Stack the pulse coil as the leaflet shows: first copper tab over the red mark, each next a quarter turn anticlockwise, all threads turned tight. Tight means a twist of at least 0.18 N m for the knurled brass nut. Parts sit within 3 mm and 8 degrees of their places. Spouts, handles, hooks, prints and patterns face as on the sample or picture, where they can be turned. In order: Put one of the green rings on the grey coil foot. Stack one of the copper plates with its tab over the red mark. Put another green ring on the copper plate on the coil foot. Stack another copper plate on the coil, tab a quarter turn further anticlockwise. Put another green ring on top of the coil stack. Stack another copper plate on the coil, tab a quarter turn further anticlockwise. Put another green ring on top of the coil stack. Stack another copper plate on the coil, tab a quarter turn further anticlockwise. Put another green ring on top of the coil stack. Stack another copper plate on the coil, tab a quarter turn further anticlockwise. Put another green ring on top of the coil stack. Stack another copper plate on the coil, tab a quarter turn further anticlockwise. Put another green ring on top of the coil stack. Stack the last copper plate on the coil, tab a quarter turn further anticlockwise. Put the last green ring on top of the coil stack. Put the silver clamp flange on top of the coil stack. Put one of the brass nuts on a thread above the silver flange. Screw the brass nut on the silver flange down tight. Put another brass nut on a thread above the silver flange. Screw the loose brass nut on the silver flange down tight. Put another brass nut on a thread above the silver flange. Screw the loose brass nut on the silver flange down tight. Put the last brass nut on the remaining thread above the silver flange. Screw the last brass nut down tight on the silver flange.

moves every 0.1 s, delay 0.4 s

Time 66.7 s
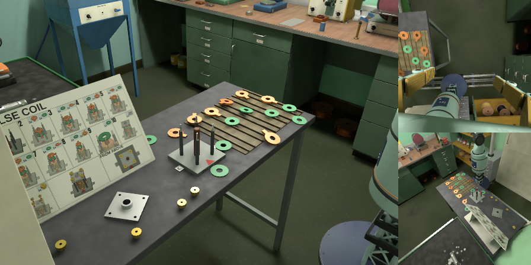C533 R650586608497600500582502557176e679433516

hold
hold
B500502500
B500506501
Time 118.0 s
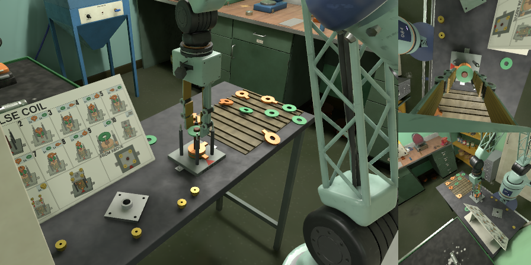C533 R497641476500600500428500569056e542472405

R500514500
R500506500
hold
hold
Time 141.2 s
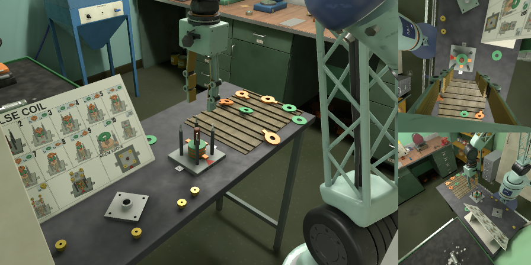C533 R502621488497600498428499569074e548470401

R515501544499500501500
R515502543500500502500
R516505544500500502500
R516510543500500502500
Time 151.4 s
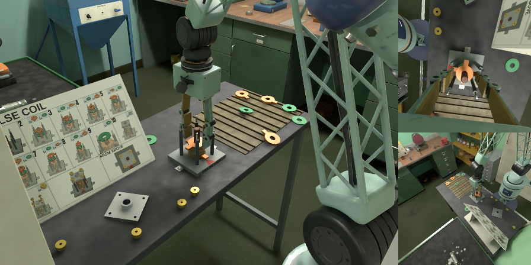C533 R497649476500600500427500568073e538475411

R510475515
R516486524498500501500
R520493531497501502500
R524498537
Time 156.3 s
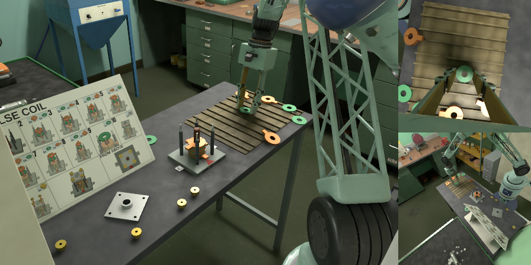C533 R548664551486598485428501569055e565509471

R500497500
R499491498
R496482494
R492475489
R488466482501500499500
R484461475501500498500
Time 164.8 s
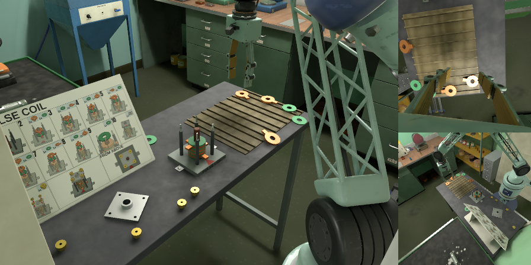C533 R542643570500600498448502585092e556504465

R504509507
R501505502
hold
hold
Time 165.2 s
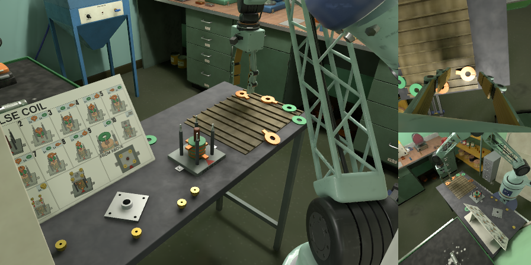C533 R548655582500600498451502587092e559516478

hold
R500503500
R500507500
R500511501
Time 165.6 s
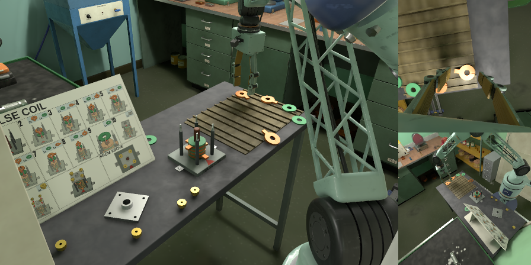C533 R548657582500600499451500587092e559518479

R500513501
R500512500
R500509499
hold
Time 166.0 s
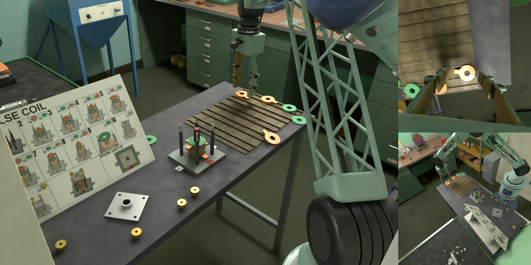C533 R548659582500600500451500587092e559518479

hold
hold
R500500500500501500472
hold
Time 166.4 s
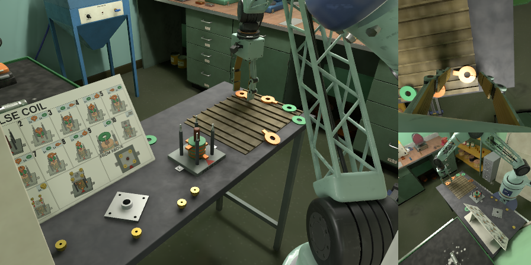C533 R548663582500600500451500587092e559520481

R500500500500500500500
hold
hold
hold
hold
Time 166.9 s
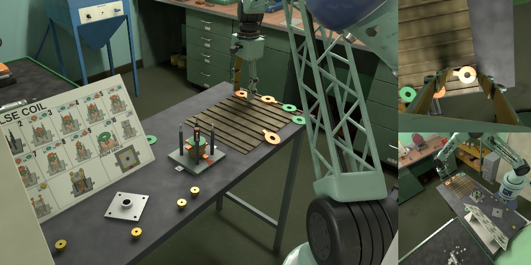C533 R548663582500600500452500588090e559520481

hold
hold
R500498500
R499495498
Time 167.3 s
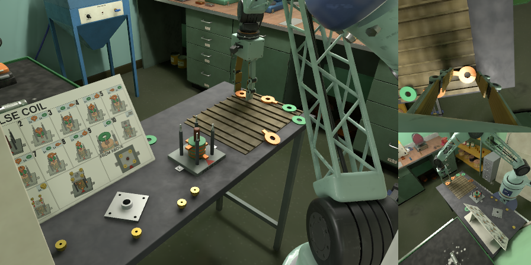C533 R548663582500600500451500587075e559520481

R496490491500499500500
R493485484
R488479475500498500500
R485475467500497500500
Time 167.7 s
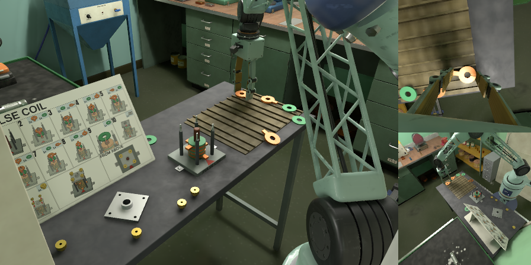C533 R548663582500600500451500587074e559520481

R482471460499497500500
R480469457498497500500
R480468455498496500500
R480469455498496500500
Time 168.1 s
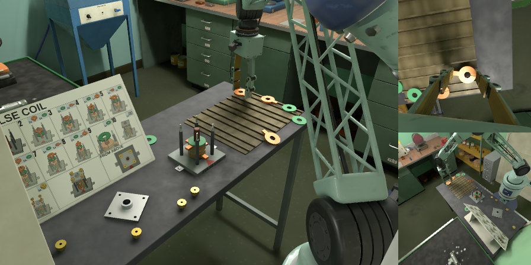C533 R545658576500600501450499587074e558513475

R480470455497496500500
R479473456497497500500
R479477456497497500500
R480481456498496500500
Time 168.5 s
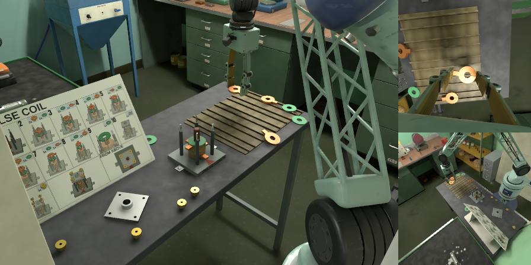C533 R537645558500600502446498584074e554498458

R480486456498496500500
R480490455497497500500
R480495455497497500500
R480499456498496501500
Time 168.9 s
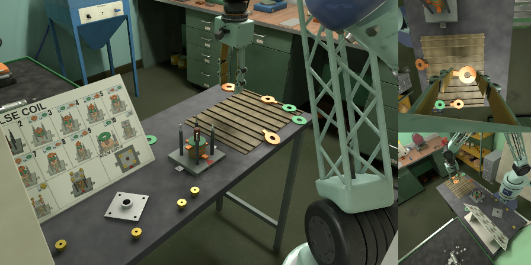C533 R528634539501600502441499581074e551486440

R479500456498496501500
R479499456498496501500
R480499455498497500500
R480499455498497500500
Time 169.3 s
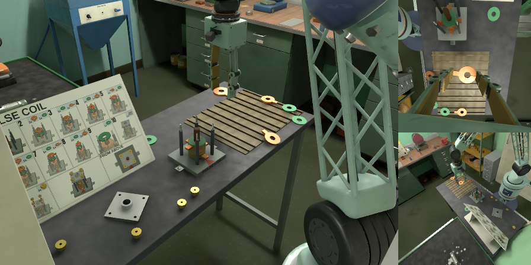C533 R520630520501600501437500578074e549479426

R479500456498496501500
R480500457497496501500
R482501460497497501500
R484504466498498501500
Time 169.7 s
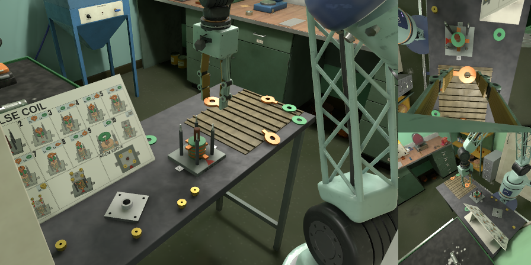C533 R511630501501600502433500574074e547474413

R487509475498498501500
R492512483
R496512492
R498508498
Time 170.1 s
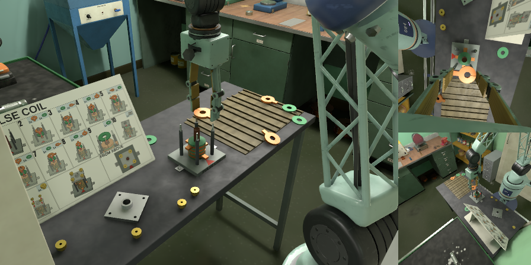C533 R503630482501600501429500571074e546470402

hold
R500501500
hold
hold
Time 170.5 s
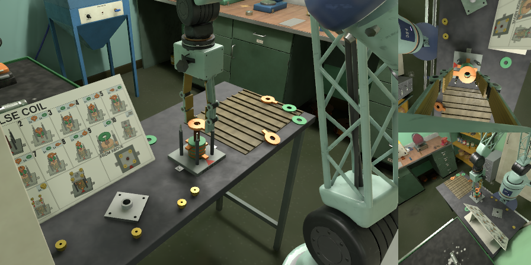C533 R499635474501600500428501569074e544470401

hold
R500501500
R500503500501500500500
R500505500
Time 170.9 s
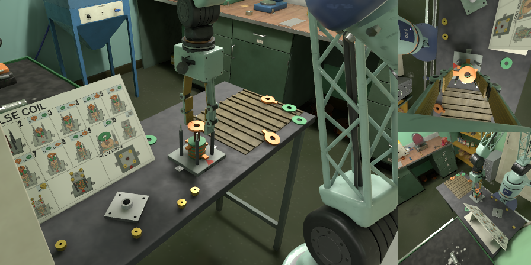C533 R499636474500600499428501569074e544471402

R500508500
R500514500
R500520500
R500522500
R500520500
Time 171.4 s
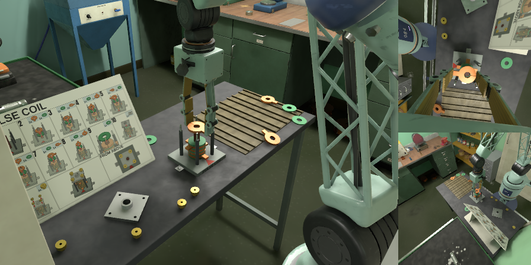C533 R499637474500600500428500569074e544471402

R500513500
R500505500
hold
R500501500
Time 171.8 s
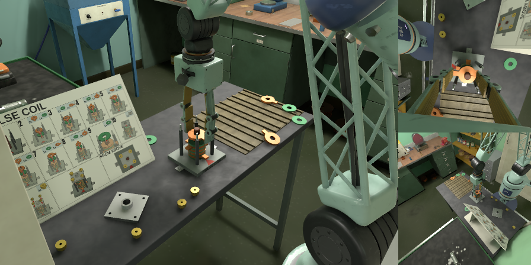C533 R499645474501600500428500569074e541473407

hold
hold
R500501500500500500511
hold
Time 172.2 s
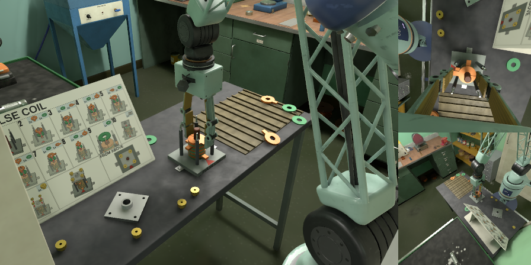C533 R499648474500600500428500569074e539474409

hold
hold
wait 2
R500496500
R500490500
